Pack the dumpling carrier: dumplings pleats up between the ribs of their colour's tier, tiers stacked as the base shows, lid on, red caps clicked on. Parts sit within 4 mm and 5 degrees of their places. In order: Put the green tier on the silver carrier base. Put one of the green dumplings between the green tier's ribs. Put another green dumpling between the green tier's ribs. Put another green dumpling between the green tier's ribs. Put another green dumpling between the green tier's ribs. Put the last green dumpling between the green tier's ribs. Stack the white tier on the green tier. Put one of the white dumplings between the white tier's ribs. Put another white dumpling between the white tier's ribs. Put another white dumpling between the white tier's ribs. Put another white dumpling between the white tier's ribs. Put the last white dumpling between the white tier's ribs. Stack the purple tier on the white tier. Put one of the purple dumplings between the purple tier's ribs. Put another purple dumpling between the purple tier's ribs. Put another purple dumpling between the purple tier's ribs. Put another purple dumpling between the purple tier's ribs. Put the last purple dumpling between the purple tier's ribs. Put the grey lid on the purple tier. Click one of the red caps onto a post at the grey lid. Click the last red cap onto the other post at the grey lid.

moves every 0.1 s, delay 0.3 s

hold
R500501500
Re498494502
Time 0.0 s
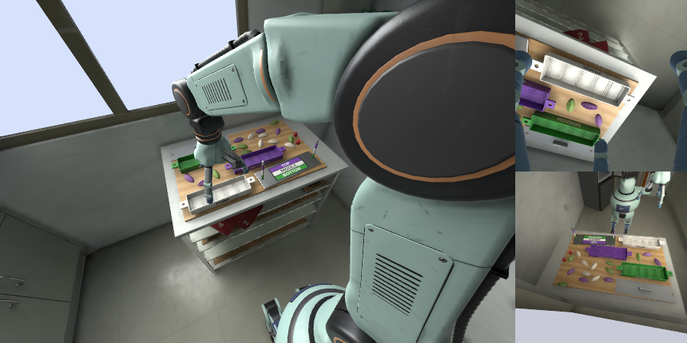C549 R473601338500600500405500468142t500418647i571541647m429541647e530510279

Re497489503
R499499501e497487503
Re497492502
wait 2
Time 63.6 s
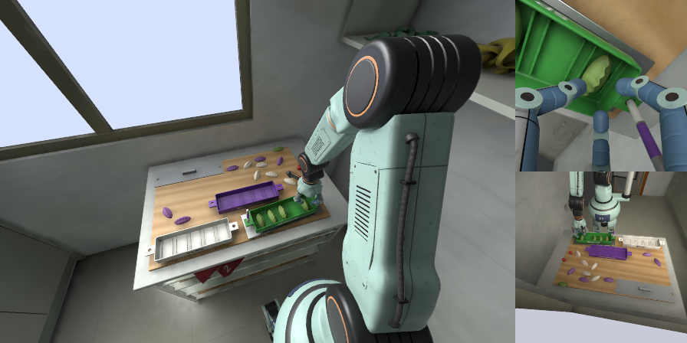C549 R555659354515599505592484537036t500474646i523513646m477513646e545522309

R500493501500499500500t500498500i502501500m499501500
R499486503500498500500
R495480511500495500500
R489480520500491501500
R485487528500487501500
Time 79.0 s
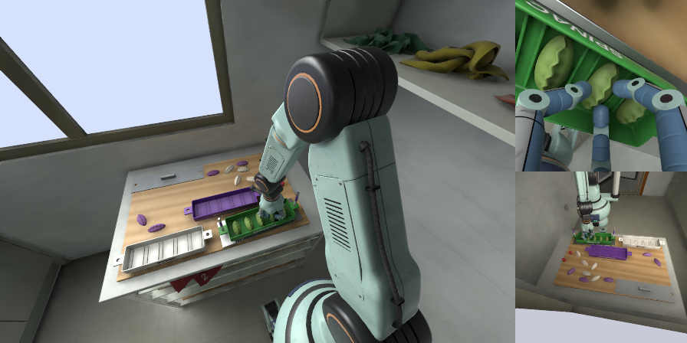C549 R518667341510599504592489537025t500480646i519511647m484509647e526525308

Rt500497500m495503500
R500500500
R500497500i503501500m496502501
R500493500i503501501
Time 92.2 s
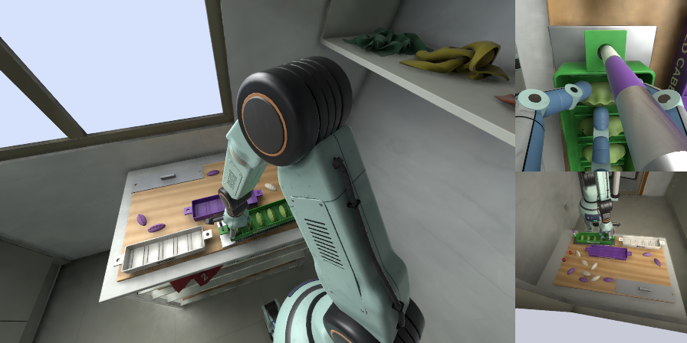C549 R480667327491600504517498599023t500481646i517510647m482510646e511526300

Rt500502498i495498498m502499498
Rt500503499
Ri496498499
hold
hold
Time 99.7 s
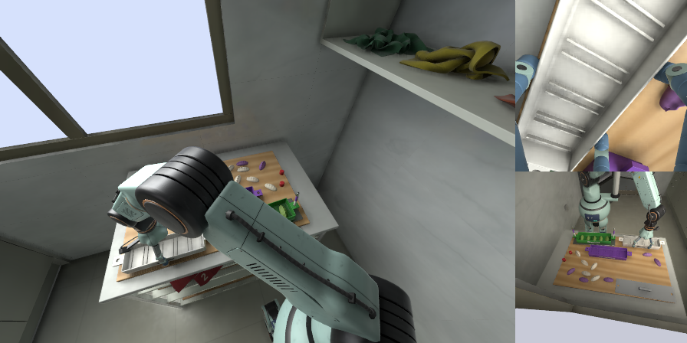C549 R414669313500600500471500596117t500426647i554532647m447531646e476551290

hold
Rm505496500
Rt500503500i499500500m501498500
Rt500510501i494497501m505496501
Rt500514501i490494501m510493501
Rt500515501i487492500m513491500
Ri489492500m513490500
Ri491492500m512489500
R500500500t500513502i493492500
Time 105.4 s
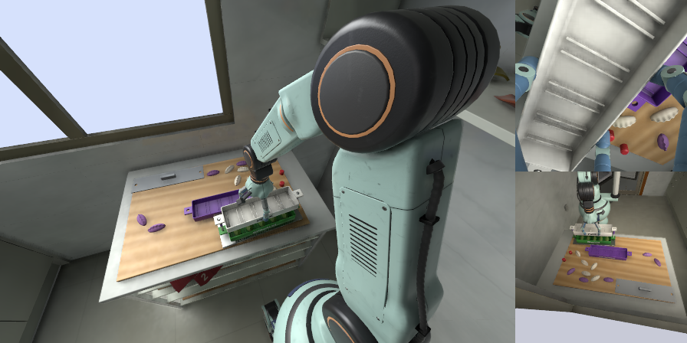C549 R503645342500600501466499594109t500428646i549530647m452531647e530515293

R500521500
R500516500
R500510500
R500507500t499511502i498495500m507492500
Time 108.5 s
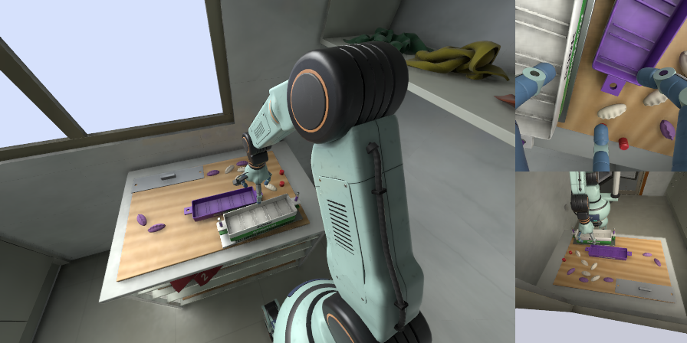C549 R501649362500600500487500599086t500442647i541524646m458524647e526524307

R496507526500508500500t500512500i496498500m504497500
R497507526500508500500t500512500i496498500m504498500
R497507526500508500500t500512500m503498500
R497507524500508500500t500501499i496498499m504498499
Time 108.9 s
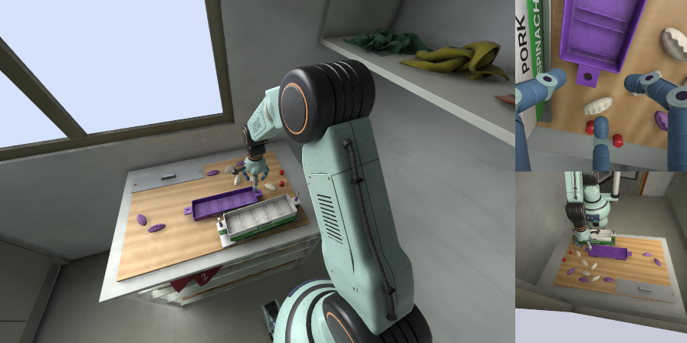C549 R499652375500600498500502600057t500456647i528516646m471517647e524533317

R497508523500507500500t500504499i492495498m509495498
R497509521500506500500t500502500i499499500m501499500
R497510518500505500500t500507499i497498499m504498499
R498509514501504500500t500503500i504502501m496502501
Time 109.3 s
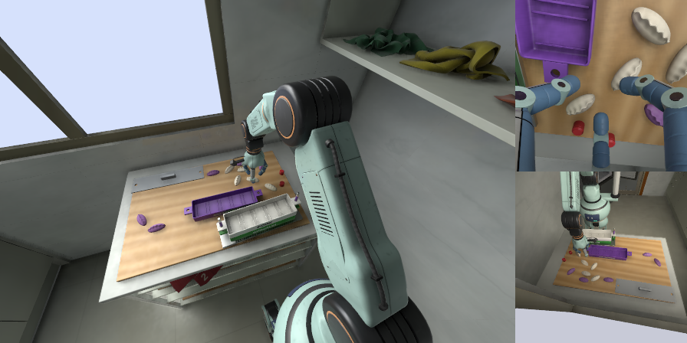C549 R498655386500600498513502599045t500466646i525515646m475514646e523541324

R499508508501503500500t500501500i499500500m501500500
R500507505t500500501i503502501m497502501
R500507504500501500500i502501501
hold
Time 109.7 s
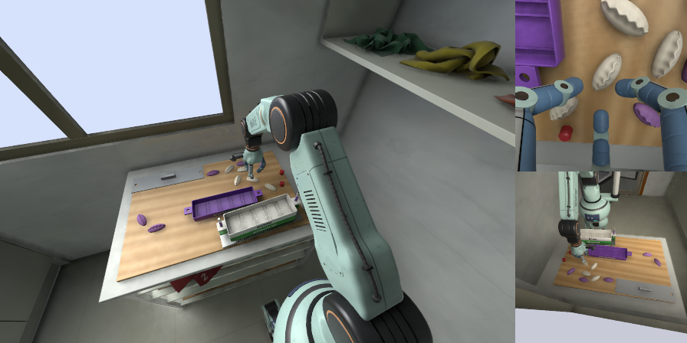C549 R497659393500600498520502598038t500471646i523513645m477513646e522547328

hold
hold
R500507499
R500515499
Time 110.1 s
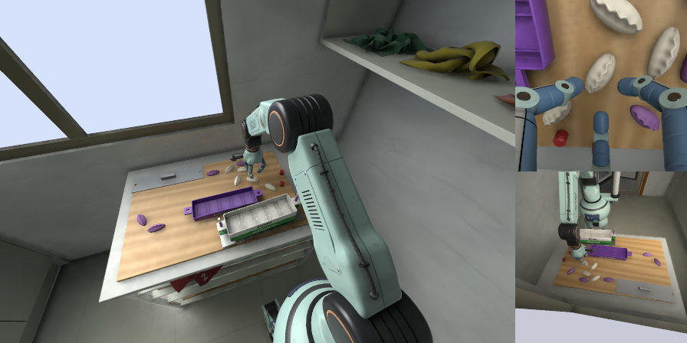C549 R497661394500600498521502598041t500471647i525514646m476514646e522549329

R500521500
R499522500
R500519500
R500513500
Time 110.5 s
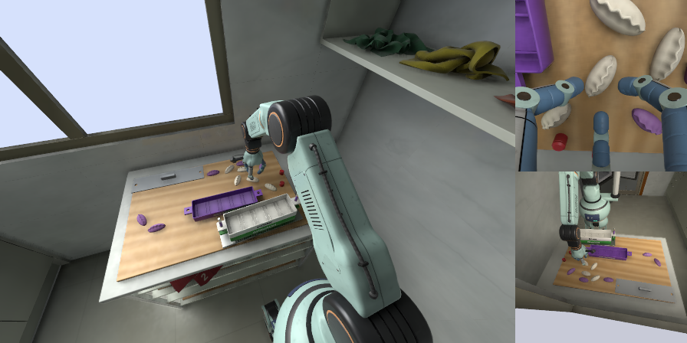C549 R497665394500600498521502598041t500471647i525514647m475514646e521552330

hold
hold
R500500500t500505500i496498500m504498500
hold
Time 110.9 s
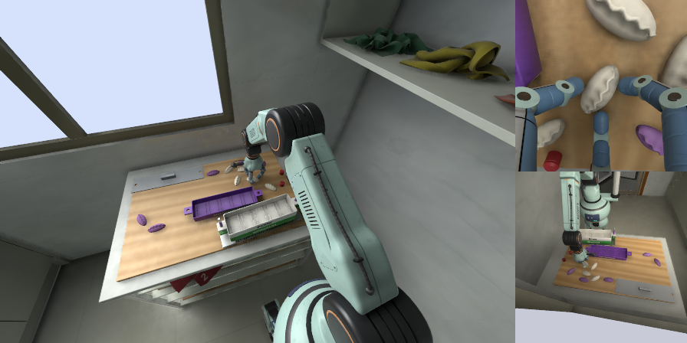C549 R497672394500600498521502598041t500471647i525514647m475514646e520556332

Rt500505500i496497500m504498500
Rt500501500i499499500m500499500
Rt500504498i495497498m504497498
Rt500507497i491495496m509495496
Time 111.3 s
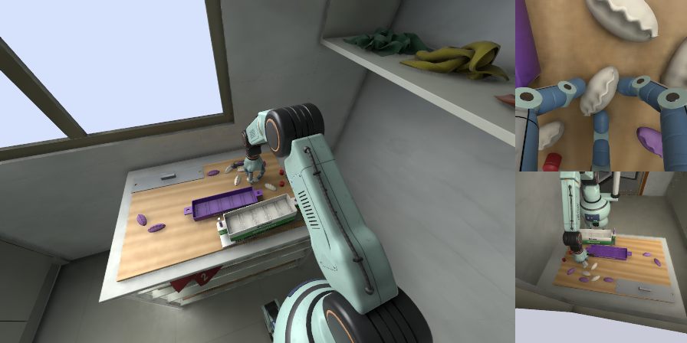C549 R497672394500600498521502598036t500474647i523513647m478513647e520556332

Rt500509496i489494495m511494495
Rt500508497
Rt500508497i492494497m508495497
Rt500508497m507495497
Ri494494497
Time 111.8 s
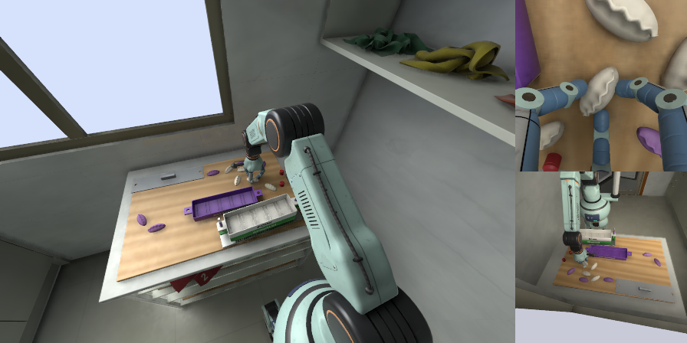C549 R497672394500600498521502598031t500476646i520512646m480512645e520556332

R500499500
R500496500
R500490500t500508497m505495498
R501482498500501500500
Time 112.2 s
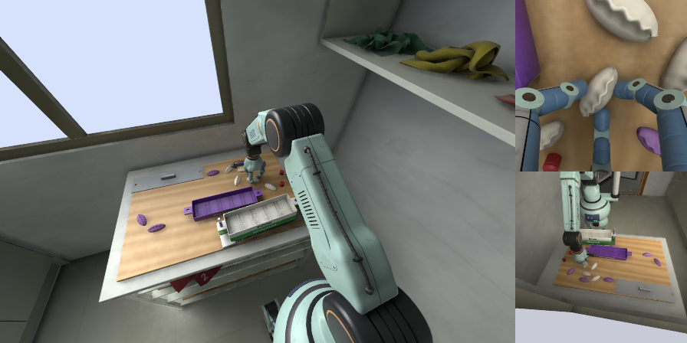C549 R497672394500600498521502598029t500476646i519512646m482511645e520556332

R504475494500504499500
R511472485501509498500
R517474476501514498500
R520479470502517498500
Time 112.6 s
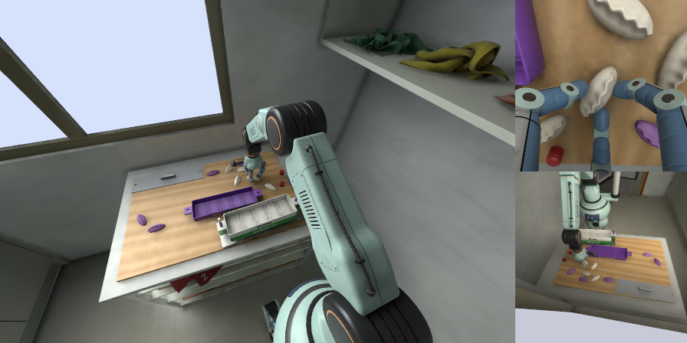C549 R497667393500600498522502597029t500476646i519511645m482511645e521550329

R521485469502518497500t500508497i495494498m505495498
R522487468502519497500
R522488468502519497500
R522488468502519497500
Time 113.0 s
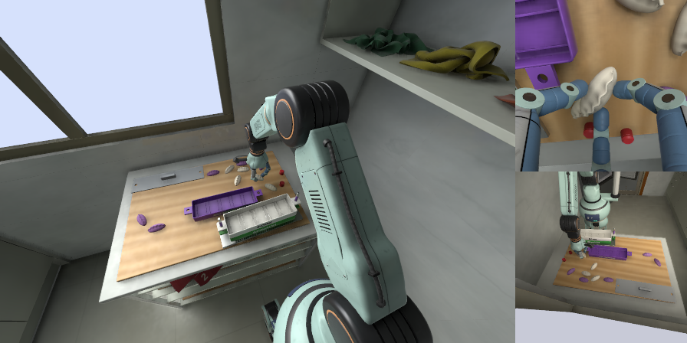C549 R505657383502600501542498591028t500476646i519511645m482511645e525536320

R522488468502519497500
R522488469502518497500
R522489469503518498500t500509497i494494497m505494498
R522490468503519498500
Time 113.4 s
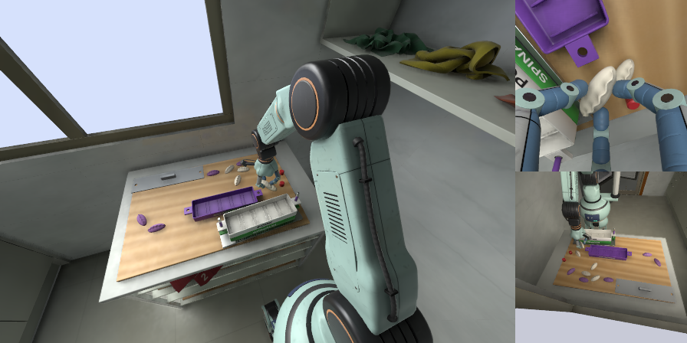C549 R513652371506600503564494577028t500476646i519510646m482511645e529527312

R522490468503519498500
R519494472503516498500
R516501477503513498500
R510512485501509499500
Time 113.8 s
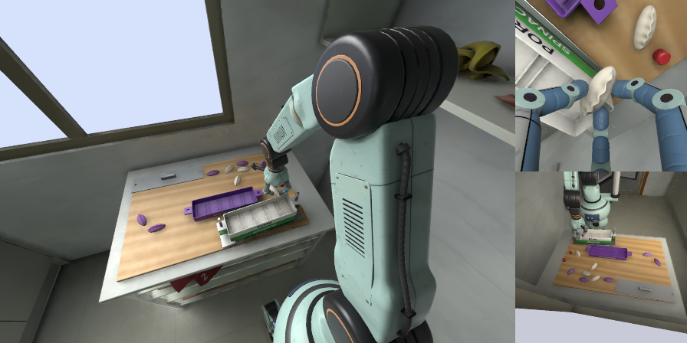C549 R523647357510599506582488556027t500477646i518510646m482510646e533518301

R504521493500505499500
R501523498
R500519499
R500510499
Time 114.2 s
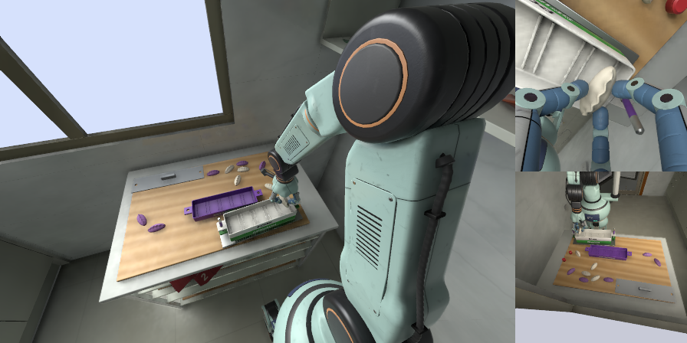C549 R530649346514599507592485537027t500477646i518510646m482510646e535516298

hold
hold
hold
R501505501t500507497i497495498m503496498
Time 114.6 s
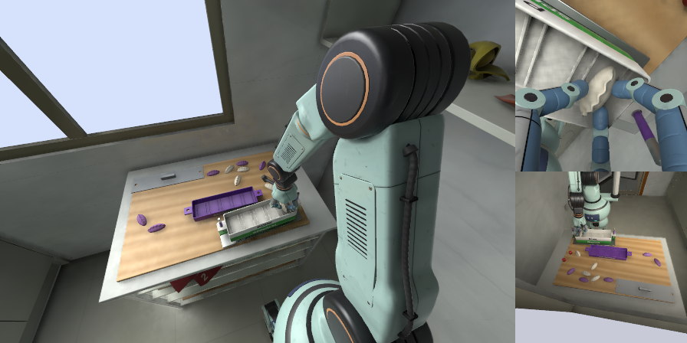C549 R530656346514599507592484536027t500477646i518510646m482510646e534518301

R501509501t500505498i499496499m500497499
Rt500504499i500498500m499498500
R500502500t500503499i500499500m499499500
Ri501500500m499500500
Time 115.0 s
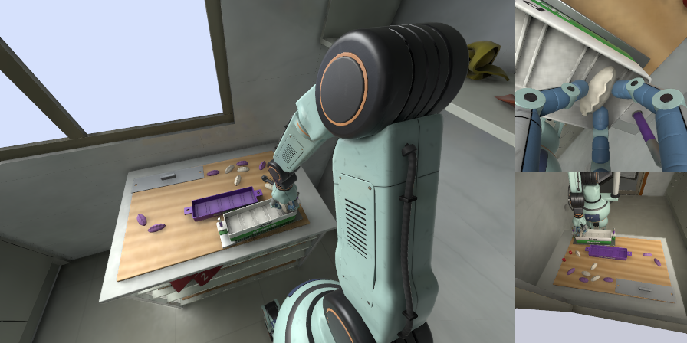C549 R530657346514599507592484536027t500477646i519510646m482510646e533520303

Rt500503499
Rt500501499i502501500m498501500
Ri501500500
hold
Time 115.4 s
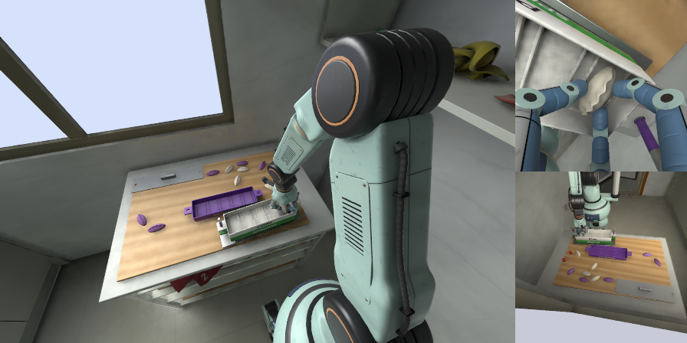C549 R530658346514599507592484536029t500476646i519511646m481510646e533520304

R500500501500498500500t500502500
R500500502500497500500t500501500m499500500
hold
R500499500t500499500i501500500
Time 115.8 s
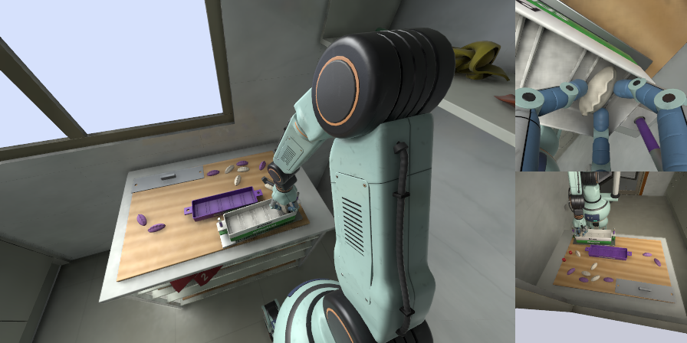C549 R530658346514599507592484536031t500476646i520512646m480511646e533520303

R500496500
R500492500
R500487500i502501500m499501500
R500483500
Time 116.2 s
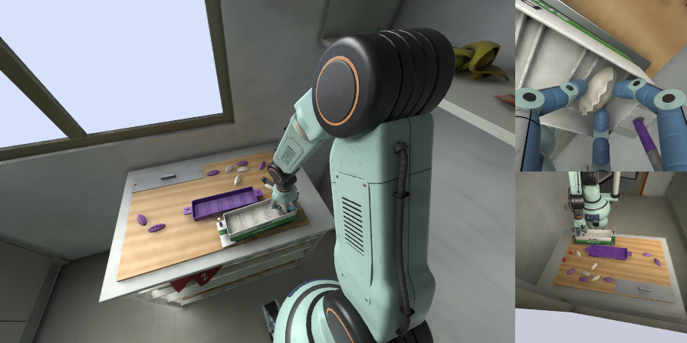C549 R530658346514599507591484539032t500475647i520512646m480512646e533520303

R500485500t500499500m498501500
R500490500
hold
Rm500501501
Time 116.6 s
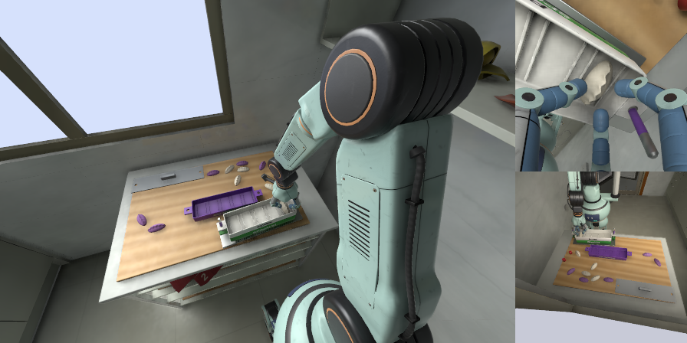C549 R530652347514599507591484539034t500475647i522513646m479512646e535516298

R500500500
hold
R500499501t500497500i503501500m497501500
R498495503500501500500
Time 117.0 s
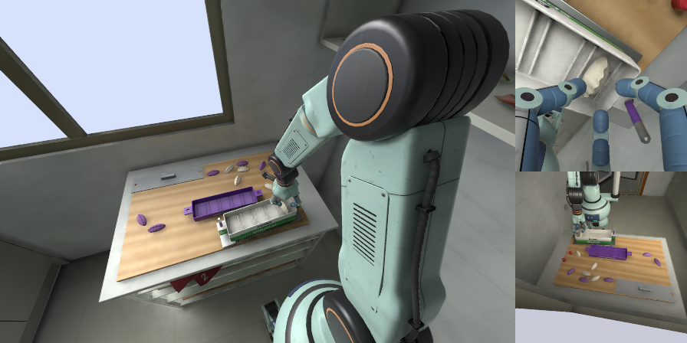C549 R530650346514599507591484539036t500474647i522513646m478513647e535516297

R493491507500503501500
R483493516501507502500
R475498525501511502500
R468504532501515503500
R464508535501516504500
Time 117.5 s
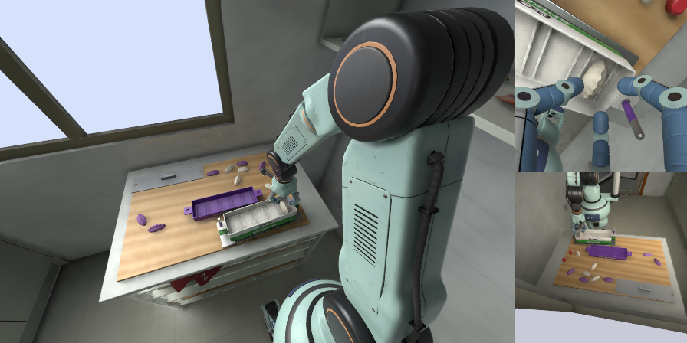C549 R527648350513599507593485534042t500471647i525514646m475514647e534516298

R463509536501516504500
R464509536501516504500
R464509536501517504500
R463509536501517504500
